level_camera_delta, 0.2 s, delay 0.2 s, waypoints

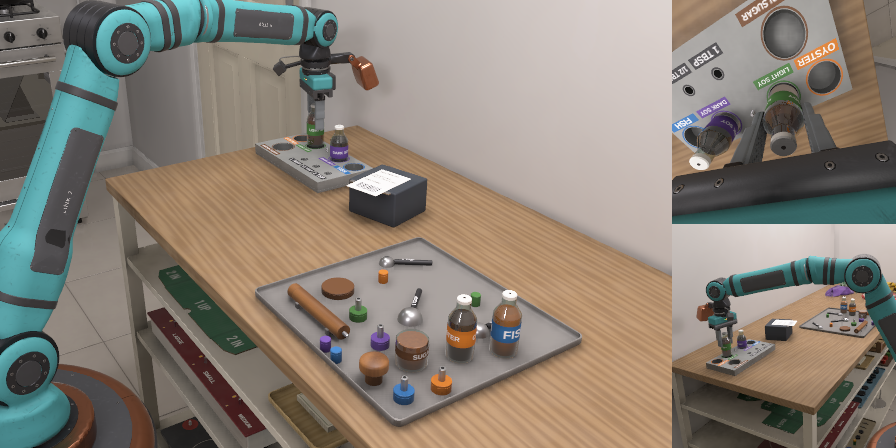R -46 591 1768, 0 100 0, -33 0 94, 41. Base. Camera 680, 0 44 90, 100 0 0

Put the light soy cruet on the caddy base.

R500522500500500500489 B500500500
